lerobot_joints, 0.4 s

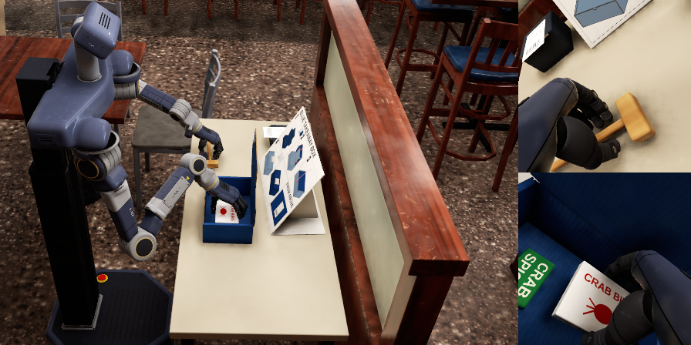R joints 19 24 -61 108 -5 -92 43, 451 -43 66, 0 0 -100, 100 0 0, 74, tips 15 2 125, 21 91 125, 4 92 125, -12 93 121, -27 89 109. L joints 103 65 -120 117 28 -48 44, 379 329 20, 0 0 -100, -99 -11 0, 25, tips 15 -27 125, 21 -67 125, 4 -66 126, -13 -68 122, -28 -69 109. Torso joints 577. Base. Camera 433 -1498 1362, 6 79 -61, 100 -3 7
{"right_j1.pos": 19.1, "right_j2.pos": 23.6, "right_j3.pos": -60.6, "right_j4.pos": 107.6, "right_j5.pos": -4.5, "right_j6.pos": -91.9, "right_j7.pos": 43.0, "right_grip.pos": 78, "right_thumb_x.pos": 14.9, "right_thumb_y.pos": 2.1, "right_thumb_z.pos": 125.0, "right_index_x.pos": 20.5, "right_index_y.pos": 91.0, "right_index_z.pos": 125.2, "right_middle_x.pos": 3.9, "right_middle_y.pos": 92.1, "right_middle_z.pos": 124.7, "right_ring_x.pos": -12.4, "right_ring_y.pos": 92.8, "right_ring_z.pos": 121.4, "right_little_x.pos": -27.4, "right_little_y.pos": 89.3, "right_little_z.pos": 108.8, "left_j1.pos": 102.5, "left_j2.pos": 64.8, "left_j3.pos": -120.2, "left_j4.pos": 117.4, "left_j5.pos": 28.0, "left_j6.pos": -48.0, "left_j7.pos": 43.9, "left_grip.pos": 26, "left_thumb_x.pos": 15.0, "left_thumb_y.pos": -27.0, "left_thumb_z.pos": 124.7, "left_index_x.pos": 21.1, "left_index_y.pos": -67.0, "left_index_z.pos": 125.4, "left_middle_x.pos": 3.9, "left_middle_y.pos": -66.0, "left_middle_z.pos": 125.7, "left_ring_x.pos": -12.6, "left_ring_y.pos": -67.5, "left_ring_z.pos": 121.7, "left_little_x.pos": -27.9, "left_little_y.pos": -69.1, "left_little_z.pos": 109.2, "t1.pos": 576.9, "forward.pos": 0.0, "left.pos": 0.0, "turn_left.pos": 0.0}

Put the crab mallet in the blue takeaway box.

{"right_j1.pos": 22.8, "right_j2.pos": 17.5, "right_j3.pos": -63.0, "right_j4.pos": 103.3, "right_j5.pos": -8.9, "right_j6.pos": -83.3, "right_j7.pos": 41.8, "right_grip.pos": 63, "right_thumb_x.pos": 15.5, "right_thumb_y.pos": 14.7, "right_thumb_z.pos": 125.6, "right_index_x.pos": 20.3, "right_index_y.pos": 82.6, "right_index_z.pos": 125.9, "right_middle_x.pos": 4.0, "right_middle_y.pos": 89.4, "right_middle_z.pos": 124.4, "right_ring_x.pos": -12.4, "right_ring_y.pos": 92.2, "right_ring_z.pos": 121.6, "right_little_x.pos": -27.4, "right_little_y.pos": 89.3, "right_little_z.pos": 108.8, "left_j1.pos": 102.5, "left_j2.pos": 64.8, "left_j3.pos": -121.1, "left_j4.pos": 116.9, "left_j5.pos": 27.0, "left_j6.pos": -47.2, "left_j7.pos": 44.6, "left_grip.pos": 10, "left_thumb_x.pos": 15.1, "left_thumb_y.pos": -35.2, "left_thumb_z.pos": 124.8, "left_index_x.pos": 21.1, "left_index_y.pos": -59.2, "left_index_z.pos": 125.4, "left_middle_x.pos": 3.9, "left_middle_y.pos": -56.6, "left_middle_z.pos": 125.8, "left_ring_x.pos": -12.6, "left_ring_y.pos": -59.7, "left_ring_z.pos": 121.7, "left_little_x.pos": -28.0, "left_little_y.pos": -61.3, "left_little_z.pos": 109.2, "t1.pos": 577.3, "forward.pos": -0.2, "left.pos": -0.1, "turn_left.pos": 0.0}
